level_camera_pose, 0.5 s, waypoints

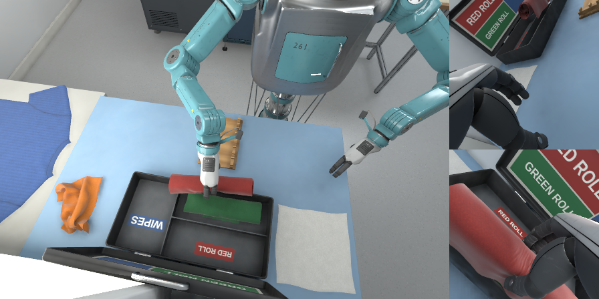R -18 701 241, 0 100 -2, -8 -2 -100, 36, tips 15 19 124, 22 70 125, 4 71 126. L 433 737 326, -11 99 -9, 75 14 64, 60, tips 15 -9 124, 22 -84 126, 4 -84 125. Base. Camera 1683, 3 89 46, 100 -3 0
R496675310500600498492498400036t500500500i500500500m500500500 L608684331489599491575514564060t500500500i500500500m500500500 B500500500

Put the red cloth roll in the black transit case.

R496674310499600498492498400022t503536488i499478493m500487495 L608684332489599491575514564060m500499500 B501505501
